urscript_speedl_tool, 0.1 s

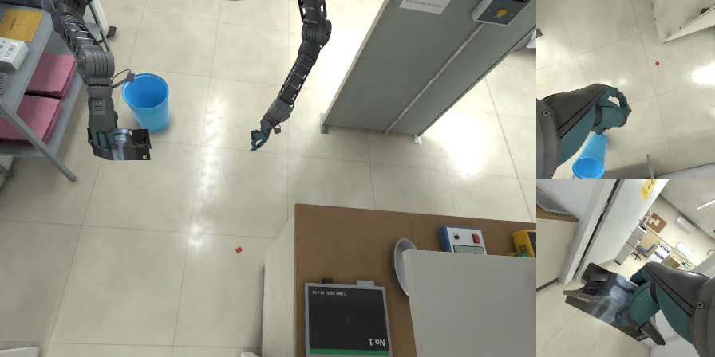R -337 888 502, 2 98 -21, 7 -21 -98, 30, tips 15 23 125, 21 67 125, 4 68 125, -13 63 122. L 83 1191 718, -85 46 -24, -44 -89 -14, 0, tips 33 -78 94, 28 -110 121, 6 -40 64, -10 -37 59. Base. Camera 1910, 13 90 42, 99 -15 0

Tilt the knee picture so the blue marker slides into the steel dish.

speedl(in_tool([0.000, 0.000, 0.000, 0.00, 0.00, 0.00]), a=5) # right
rq_move(216) # right
set_thumb([0.000, 0.000, 0.000]) # right
set_index([0.000, 0.000, 0.000]) # right
set_middle([0.000, 0.000, 0.000]) # right
set_ring([0.000, 0.000, 0.000]) # right
speedl(in_tool([0.000, 0.000, 0.000, 0.00, 0.00, 0.00]), a=5) # left
rq_move(255) # left
set_thumb([0.000, 0.000, 0.000]) # left
set_index([0.000, 0.000, 0.000]) # left
set_middle([0.000, 0.000, 0.000]) # left
set_ring([0.000, 0.000, 0.000]) # left
set_base([0.025, -0.005, 0.07])
